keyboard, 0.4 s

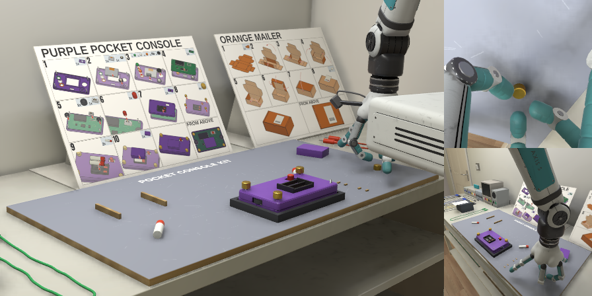R 340 390 1447, 0 100 0, 97 0 24, 25, tips 0 -21 133, 110 -36 132, 12 16 133, -12 17 133, -113 -37 129. Base. Camera 424, 1 25 97, 100 -2 0

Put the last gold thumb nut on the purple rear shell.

> f9 w1
